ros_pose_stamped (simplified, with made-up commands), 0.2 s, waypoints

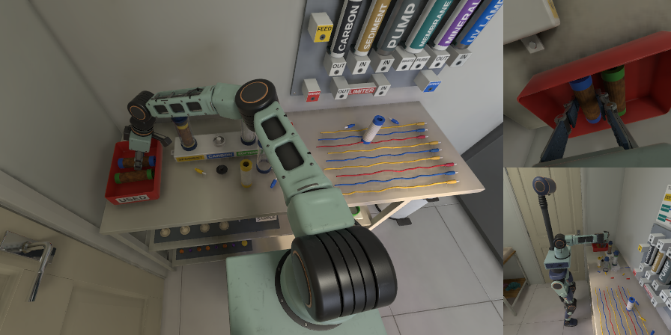R 536 477 35, 1 41 -91, -100 3 0, 37. Base. Head -8 57. Camera -10 126 750, 54 -7 -84, -13 -99 0
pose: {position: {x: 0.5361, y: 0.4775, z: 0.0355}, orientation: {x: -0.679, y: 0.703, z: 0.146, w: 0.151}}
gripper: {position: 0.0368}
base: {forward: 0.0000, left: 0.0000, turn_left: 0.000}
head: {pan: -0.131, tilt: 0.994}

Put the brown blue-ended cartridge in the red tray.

pose: {position: {x: 0.5230, y: 0.4772, z: 0.0325}, orientation: {x: -0.686, y: 0.697, z: 0.148, w: 0.150}}
gripper: {position: 0.0278}
base: {forward: 0.0001, left: 0.0001, turn_left: 0.000}
